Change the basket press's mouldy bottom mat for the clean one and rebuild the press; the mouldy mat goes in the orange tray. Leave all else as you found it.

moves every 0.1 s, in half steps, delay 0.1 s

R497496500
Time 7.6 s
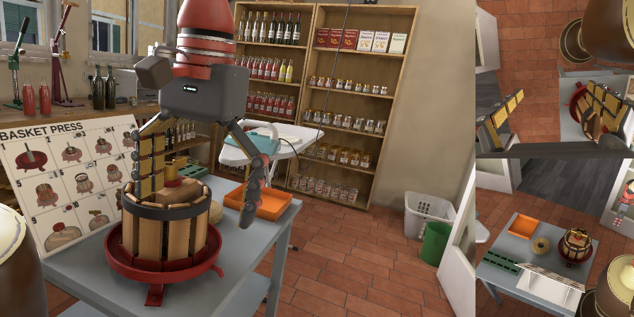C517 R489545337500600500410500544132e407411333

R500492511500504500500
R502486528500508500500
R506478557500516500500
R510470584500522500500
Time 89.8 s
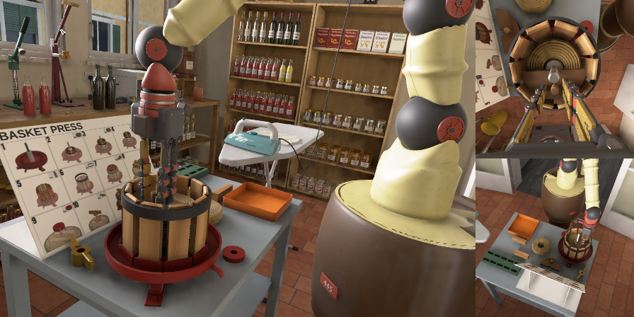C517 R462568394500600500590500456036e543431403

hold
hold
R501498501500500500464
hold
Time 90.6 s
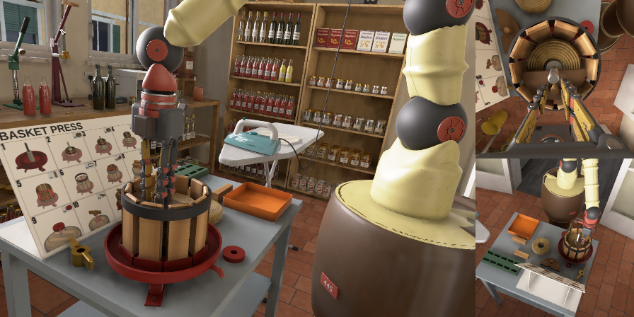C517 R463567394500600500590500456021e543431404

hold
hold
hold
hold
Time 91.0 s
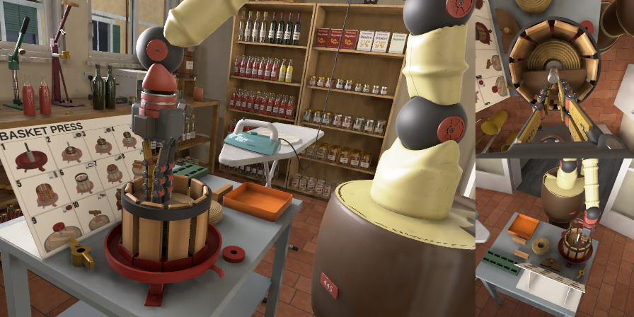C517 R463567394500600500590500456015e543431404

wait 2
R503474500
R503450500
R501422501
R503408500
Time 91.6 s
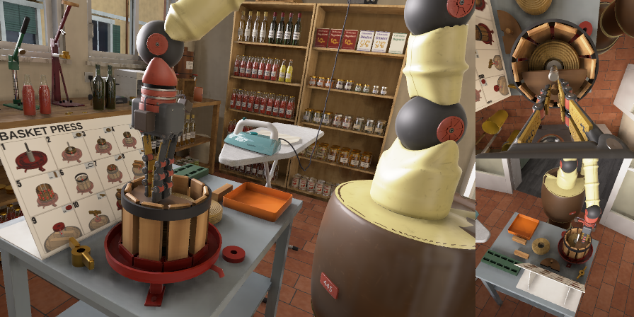C517 R463562394500600500590500456015e548427404

R503400500
R506402503500504500500
R526424525500520500500
R551450549500536500500
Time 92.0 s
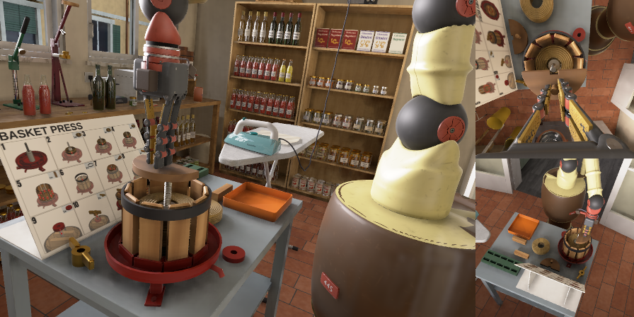C517 R464541395499600500588501452015e557421406

R572488569499550499500
R581516578500556497500
R585540582500562497500
R586550584501564499500
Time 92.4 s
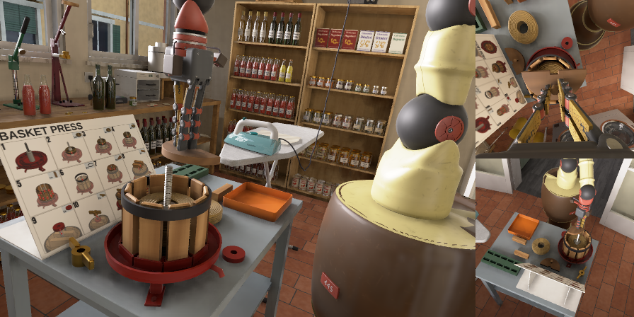C517 R479543410500600499563500423015e568417410

R589558584501564499500
R587562583501564499500
R583570578501560499500
R579578574503556500500
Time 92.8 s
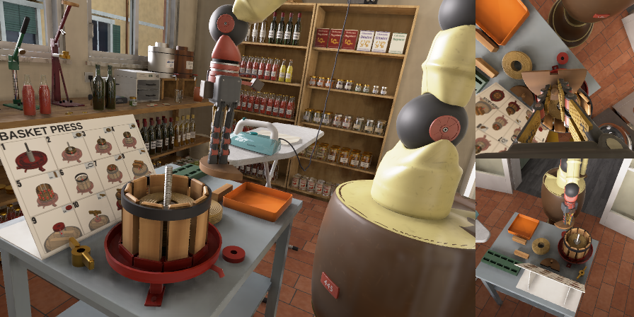C517 R494554425500600499528499404015e574417415

R574590568504552499500
R566600562501548499500
R553610552501538499500
R542618540503530500500
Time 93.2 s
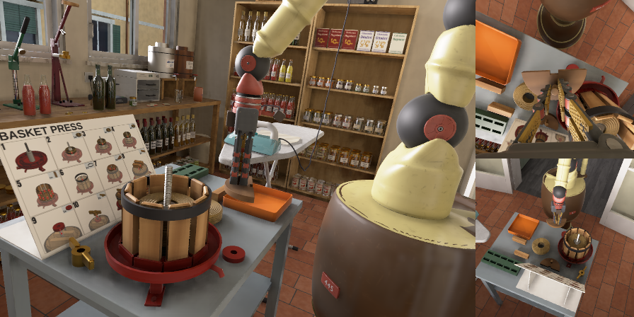C517 R508574439500600499493499400015e568423422

R529616525503520500500
R518608513501510501500
R508580506501504501500
R503550500
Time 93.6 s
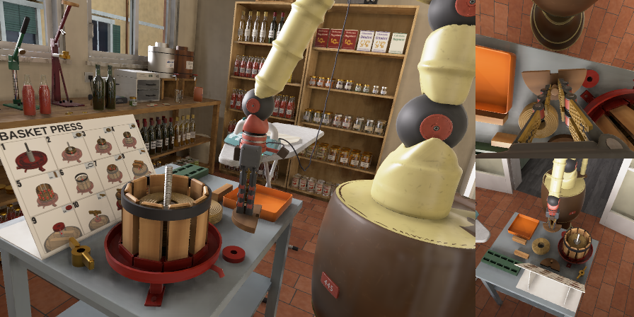C517 R513597444500600499480499402015e554434429

R499522499
R503508497
hold
hold
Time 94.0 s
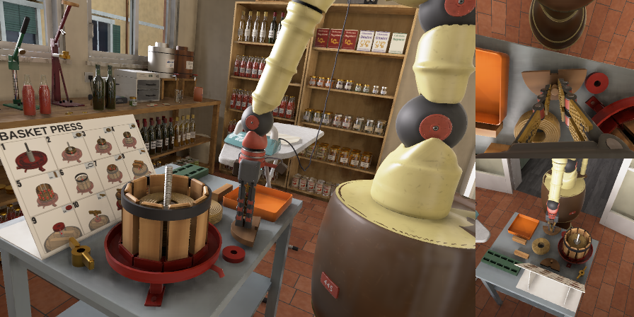C517 R513602444500600500480500402015e551436430

hold
hold
R501498499501498501500
R503502500
R503504500501500501500
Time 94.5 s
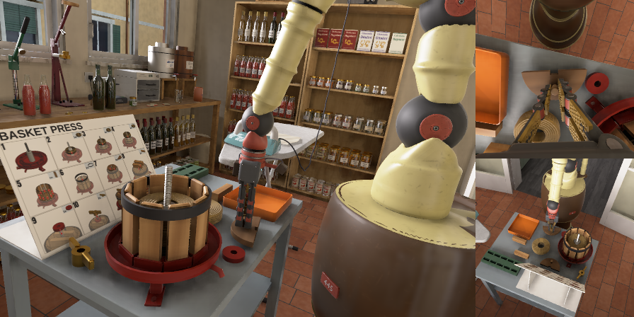C517 R513602444499600500481500402015e551436430

R503506500
R501506499
R501508499
R501508499
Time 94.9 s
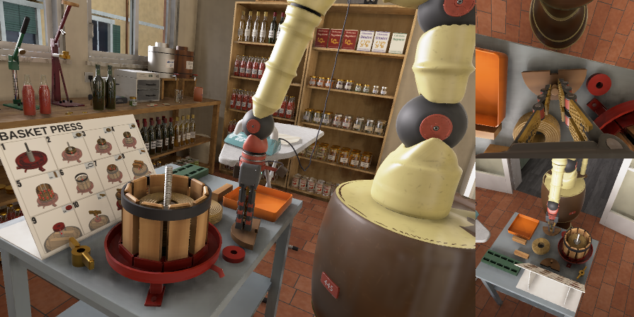C517 R513605444499600501481500402015e550438430

R501508499
R503506500
R503496500
hold
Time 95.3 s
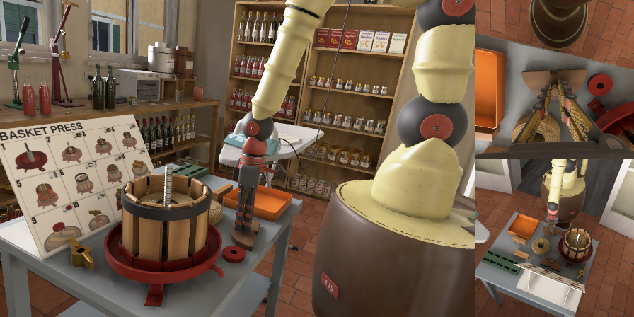C517 R513605444499600501481500402015e549438431

hold
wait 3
R503496497500500500520
hold
hold
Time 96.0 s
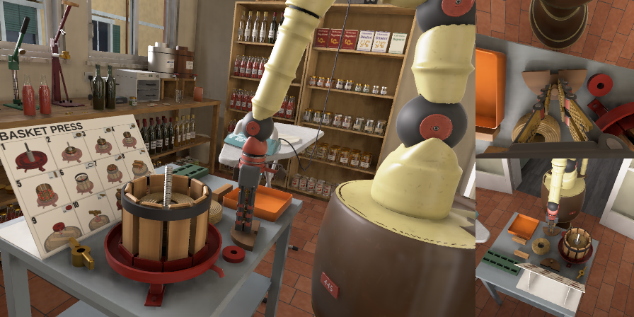C517 R513605444499600500481500402015e549438430

hold
hold
hold
hold
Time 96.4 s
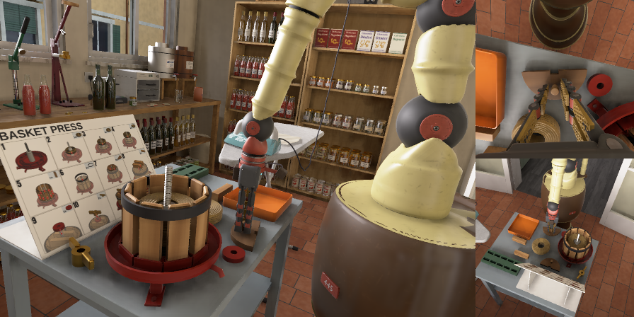C517 R513605444499600500481500402035e549438430

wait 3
R503496500
R503492500
R501484499
R501470499
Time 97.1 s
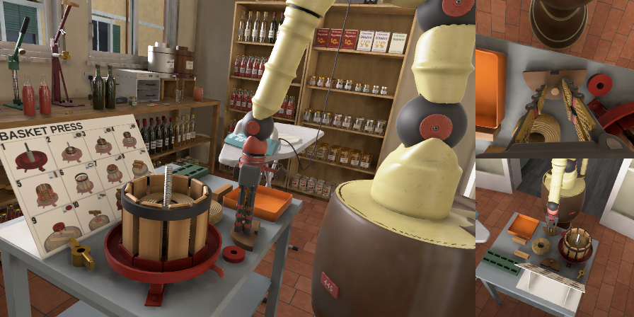C517 R513604444499600500481500402035e550437430

R501460499
R503456500
R504462499
R503478500
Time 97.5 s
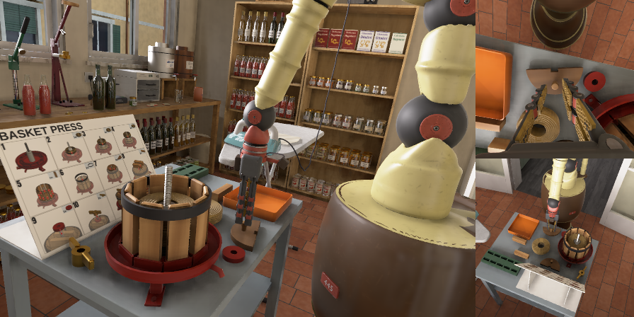C517 R514597444499600501481500402035e556432428

hold
R501498499
hold
hold
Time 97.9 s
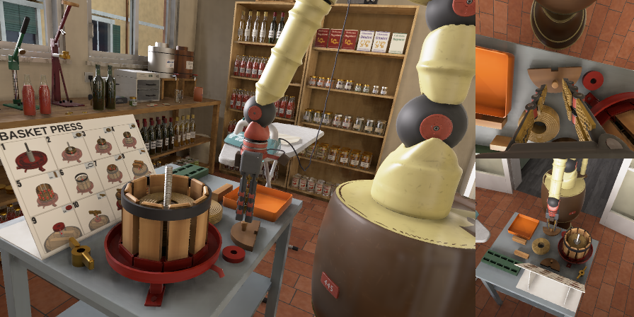C517 R513596444499600500481500402035e556432428

hold
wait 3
R503474497500500500490
R500448494
R491416487500504500500
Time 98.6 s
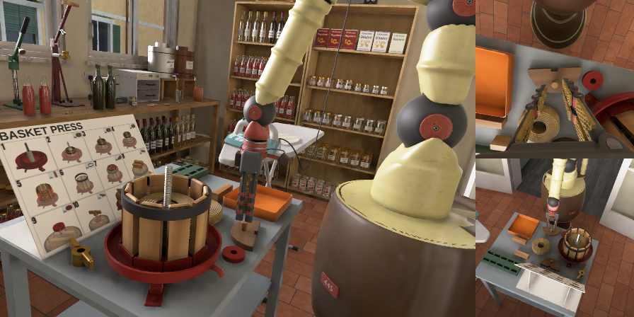C517 R513593444499600500481500402035e560429426

R480396478500506500500
R462384465500510500500
R448388453499514499500
R434400441499518499500
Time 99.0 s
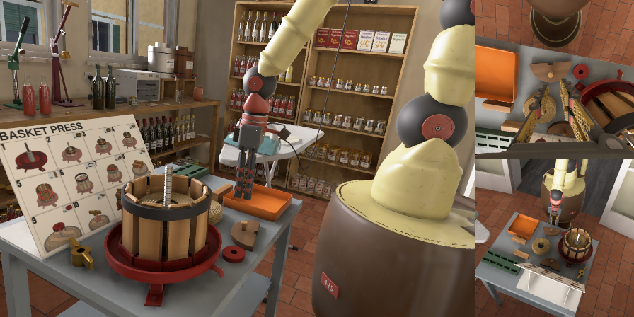C517 R508573438499600501476501403025e572420419

R426410432499520499500
R418422423497522500500
R412430420497524500500
R410440417497526500500
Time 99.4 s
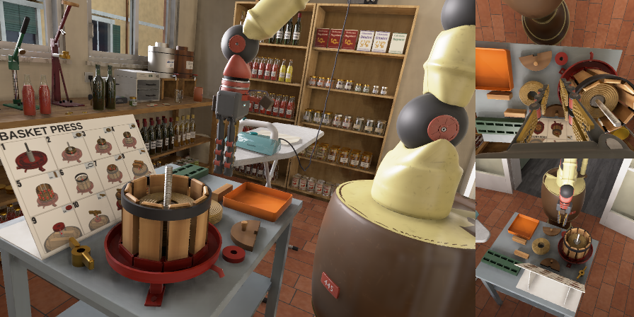C517 R492556424499600501462501408025e571418413

R407448414497526500500
R406456413497526500500
R406460413499526501500
R407468414499526501500
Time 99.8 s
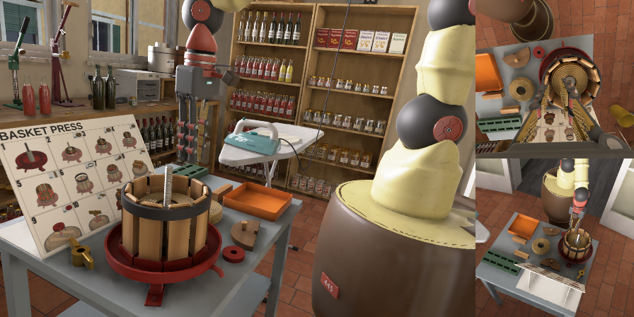C517 R471545405500600501444501417025e560420408

R411478419499524501500
R422504428499522501500
R436530440499518501500
R462550465
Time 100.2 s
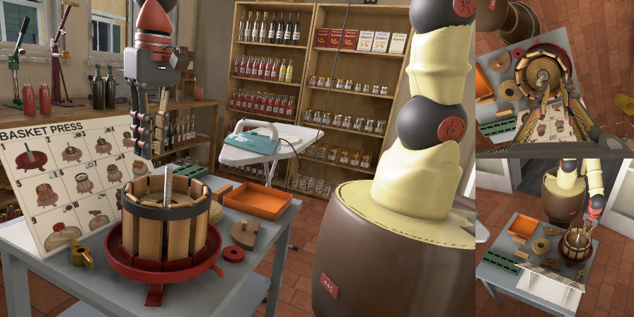C517 R456544391501600501433501426025e547426402

R485556487497504503500
R501546501
R504530504
R504514502
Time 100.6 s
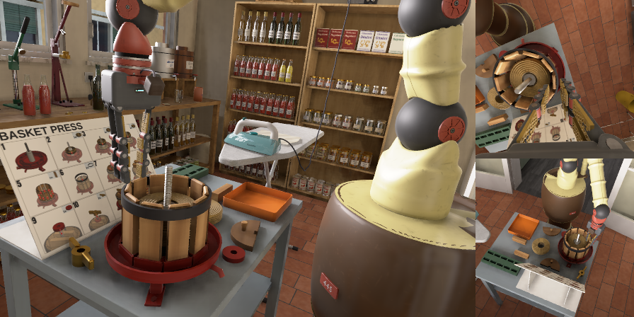C517 R453555388500600500430500428025e542430401

R501508499
hold
hold
hold
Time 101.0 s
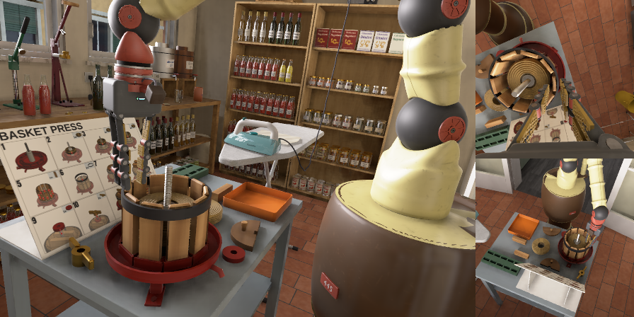C517 R453556388500600500430500428025e541431401

hold
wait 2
R501496504
hold
hold
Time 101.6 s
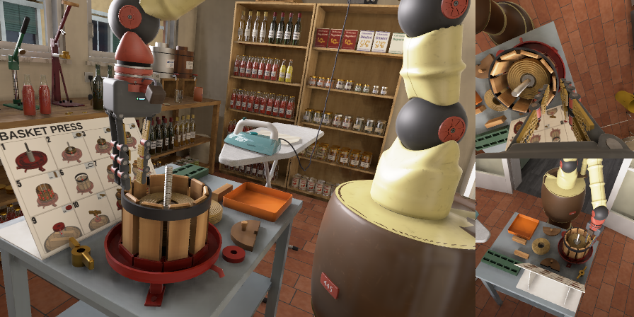C517 R453556388500600500430500428025e541431401

R503498500
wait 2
R503514500
R503532500
R503544500
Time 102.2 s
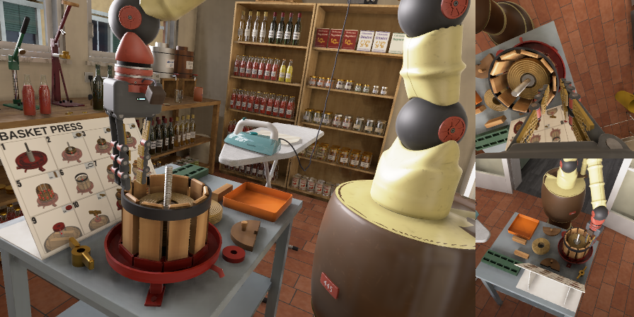C517 R453558388500600500430500428025e540432401

R500538500
R496524496
R492506491
R491496487
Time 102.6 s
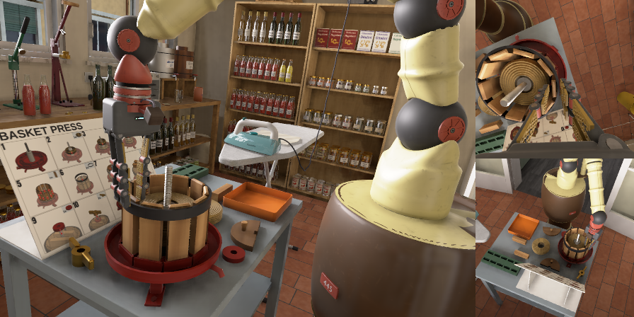C517 R452566387500600500430500428025e537435400

R491494487
R493484493
R496476496
R495472494
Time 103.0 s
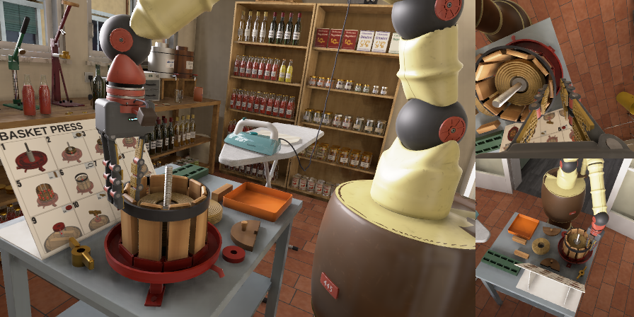C517 R450564385500600500431500428026e536435400

R492476488
R487488483
R481500479
R486510485
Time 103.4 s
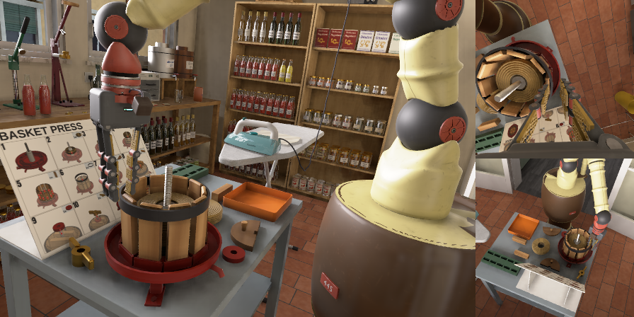C517 R447561383500600500430500428025e535435398

R496516496
R507510507
R514502512
R515496513
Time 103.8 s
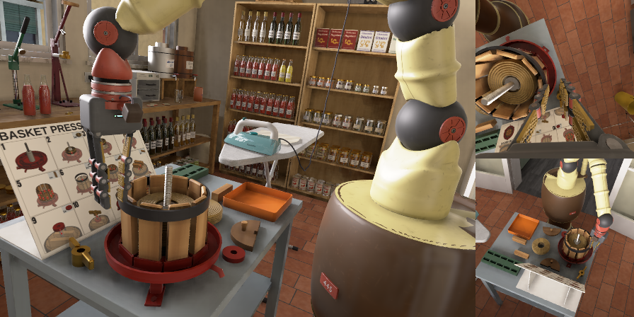C517 R447564382500600500430500428025e534436398

R514494512
R511498509
R505498506
R504498504
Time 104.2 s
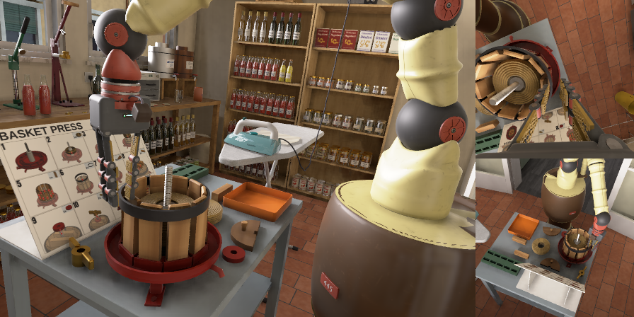C517 R449564384500600500430500428025e535435399

hold
hold
R503496500
hold
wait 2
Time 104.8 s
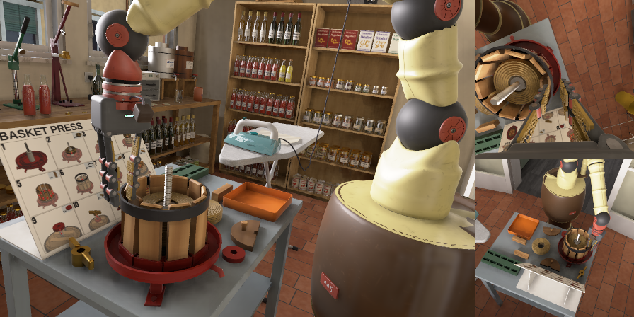C517 R449564384500600500430500428025e536435399

R503500500
R503502500
R503506500
R503508500
R501510499
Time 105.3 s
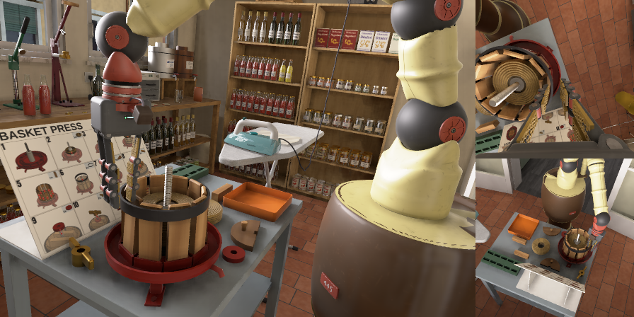C517 R449565384500600500430500428025e535436399

R499508499
R499510499
R500512500
R501510499
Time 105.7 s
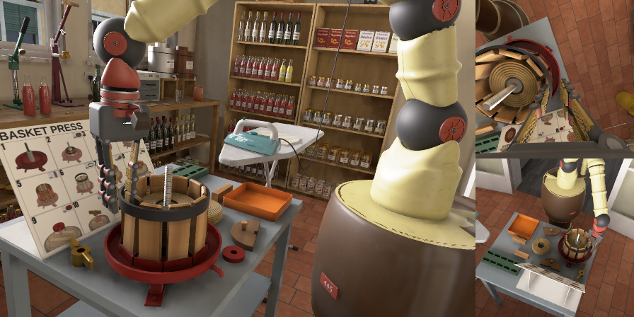C517 R448568384500600500430500428025e534437399

R503508500
hold
hold
R501498501
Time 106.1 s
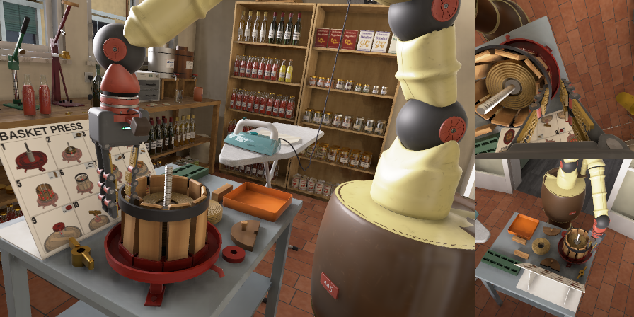C517 R448569383500600500430500428025e533438398

hold
R501498501500500500475
R505498506
R514500512
R515500513
hold
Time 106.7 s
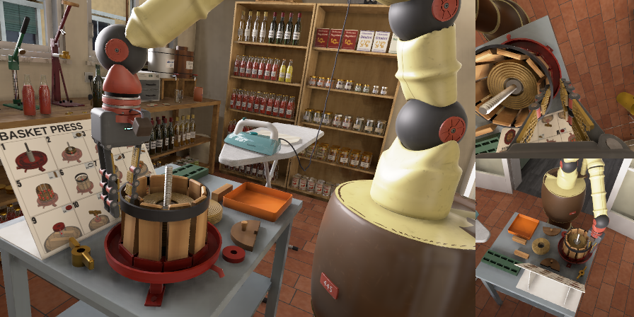C517 R450569385500600500431500428022e534437399

hold
hold
hold
hold
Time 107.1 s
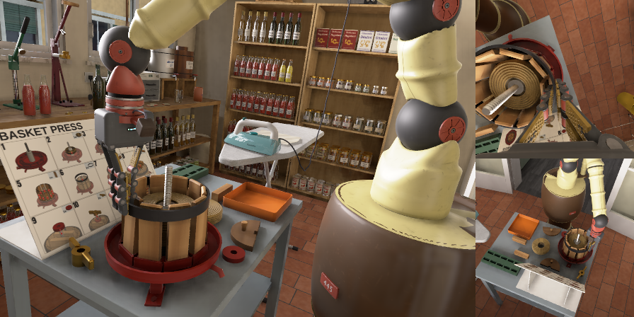C517 R450570385500600500430500428004e534437399

hold
hold
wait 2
R503490503497500503500
R504482504494500505500
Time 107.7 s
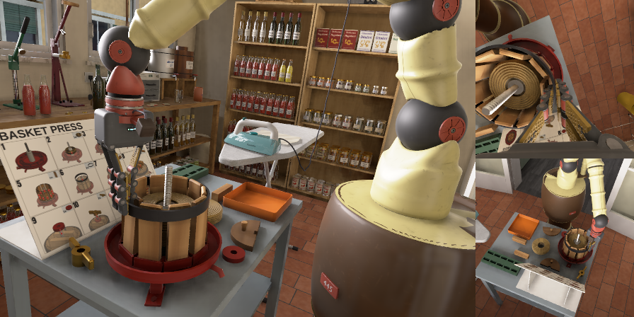C517 R450570385500600500430500428004e534437399

R504472504491500508500
R505466506490500510500
R507462507488500511500
R511460509487500512500
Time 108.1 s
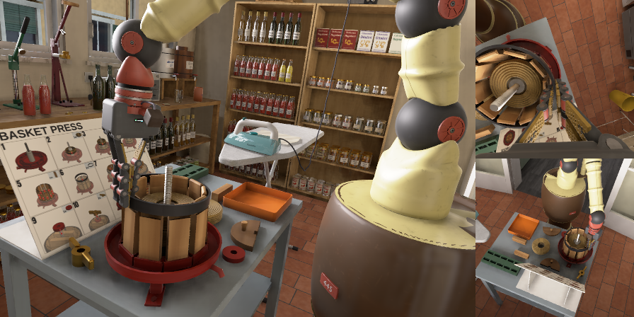C517 R451564386493599493431490429004e540432402

R514454512485500516500
R516452515484500518500
R518448516481500518500
R519448518481500518500
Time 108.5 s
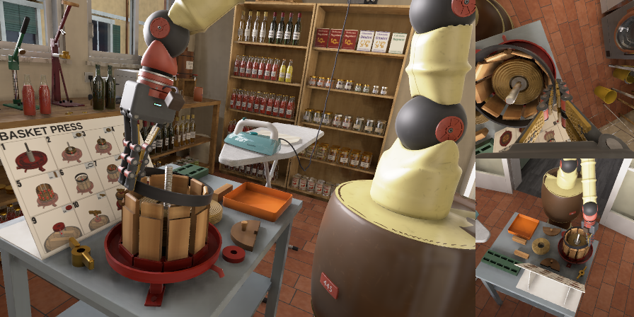C517 R453556389480596480433472431004e552426407

R522442521478500520500
R525438524478498520500
R527436527477498522500
R530438527478500520500
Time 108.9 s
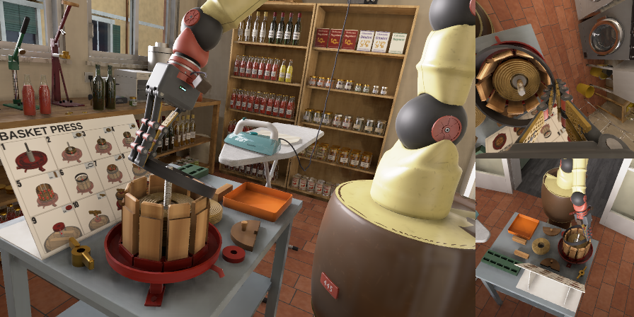C517 R458543394464585463441448439004e566422413

R531440528477500522500
R533440530479500522500
R534438534478500523500
R537436534478500520500
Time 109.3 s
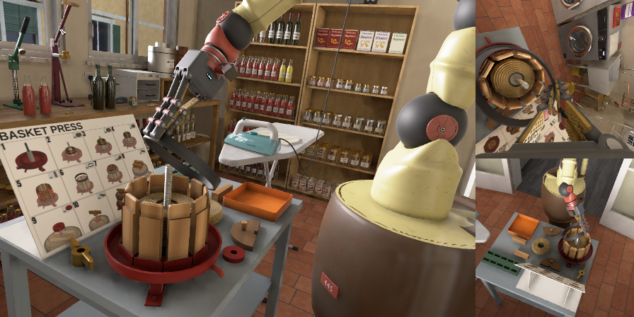C517 R464533400451572451449431448004e580421415

R536438532479498519500
R530442527484498515500
R523448522487500512500
R519454521491498508500
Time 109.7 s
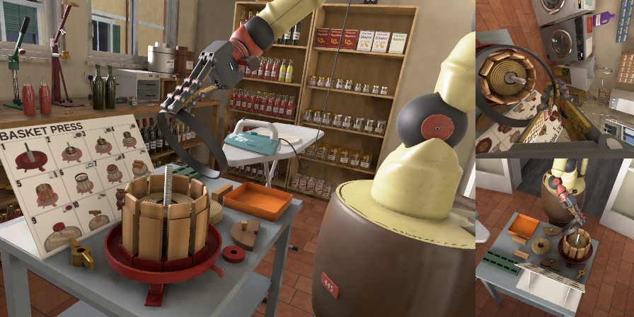C517 R470521406443557441460418459004e588421415

R519466532498484504500
R521482549503466500500
R523516569506450495500
R524548584507442493500
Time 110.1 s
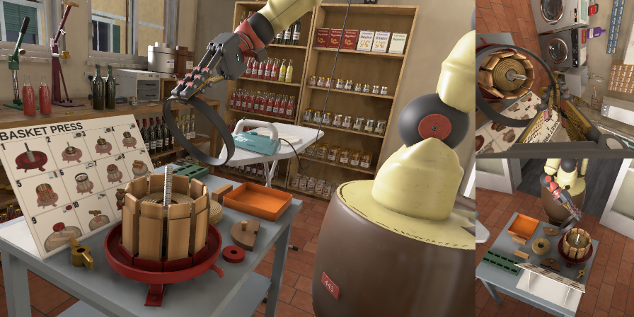C517 R473519414456558432469419451004e581421421

R528570592509438495500
R530576595510436496500
R535580593511434498500
R533584592513432499500
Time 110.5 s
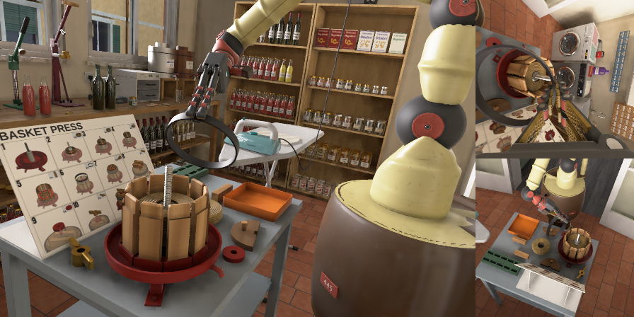C517 R479536435495563423496423437004e559432439

R532592588511434500500
R528596583513440502500
R524598570510450502500
R521592555510460502500
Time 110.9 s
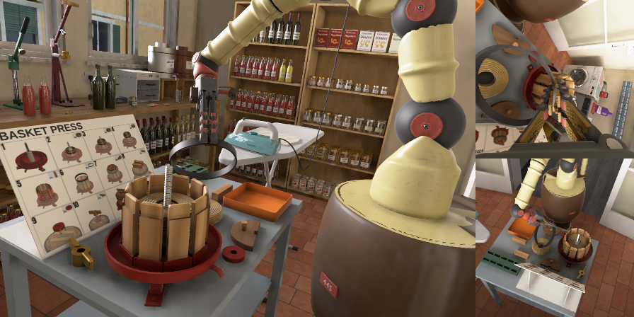C517 R483553450521567429520426436004e542447451

R514572530507476502500
R508548514507488502500
R506524503
hold
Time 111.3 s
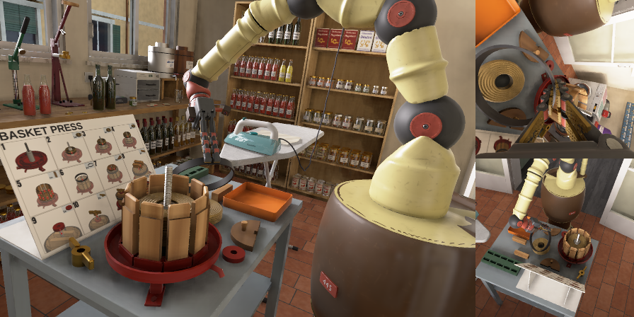C517 R485565454529569434528427437004e537455454

R503498500
hold
hold
R501496499
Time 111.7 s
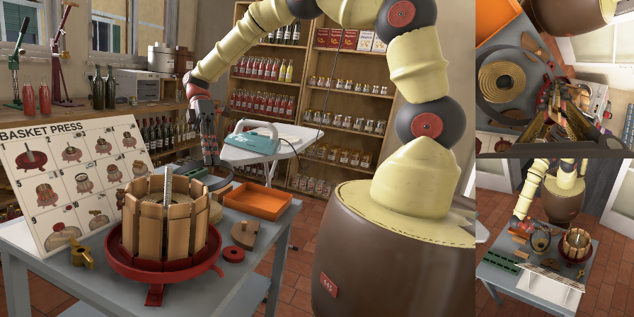C517 R485566455529569434528428437004e536455454

hold
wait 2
R503494497
hold
hold
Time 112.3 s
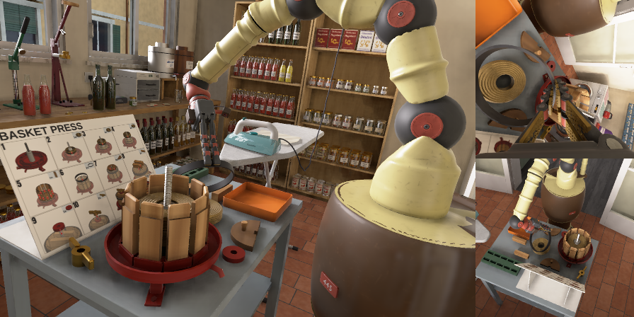C517 R485566454529569434528428437004e536455454

hold
R503510506506500503500
R502524511510500505500
R504532507510500505500
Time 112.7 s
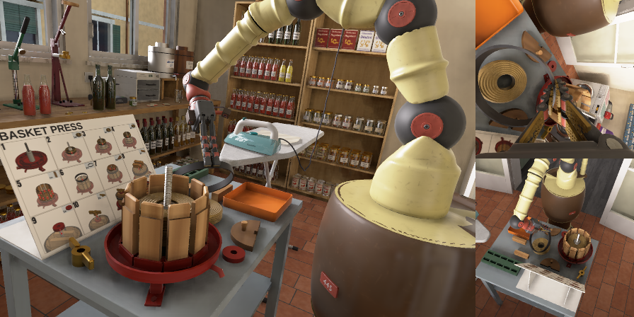C517 R485568455528571436529430435004e536455454

R504532502513500505500
R505534493513500505500
R506536489511500506500
R509538486511500506500
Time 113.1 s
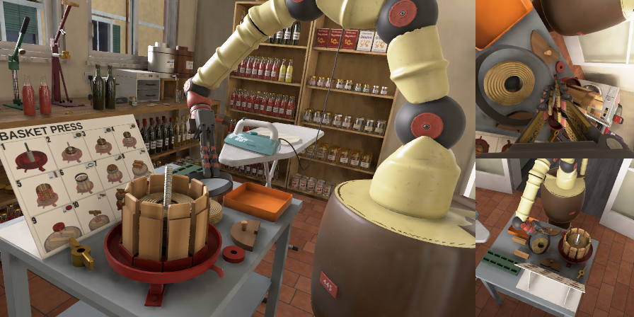C517 R486577454526576440531435431004e536456452

R509536486515500508500
R509534481522500509500
R514536474526500511500
R517542468531500512500
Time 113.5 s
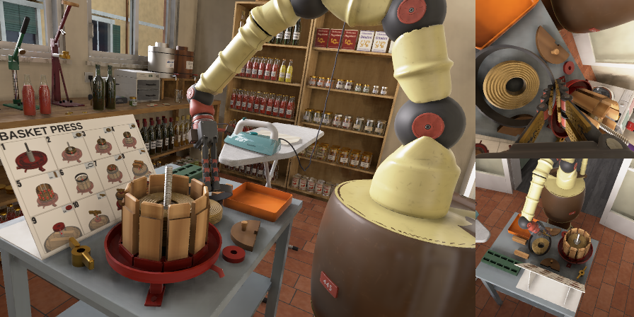C517 R488586450520586454535449421004e539453447

R515550469533500515500
R514554471536500516500
R512554475536500516500
R509552481533500515500
